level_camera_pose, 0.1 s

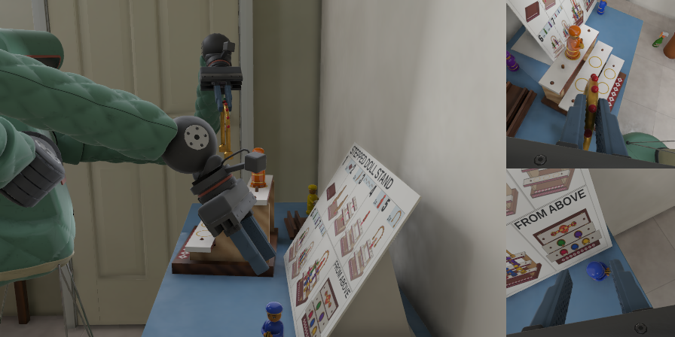R 13 302 708, 54 83 -13, -24 0 -97, 44. L -75 125 1288, 14 70 -70, -98 -1 -20, 12. Camera 468, 0 22 98, 100 1 0
R503576427554583487476500403044 L481531572514570430402499480012

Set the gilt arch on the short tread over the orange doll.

L480529558508570429401499488000
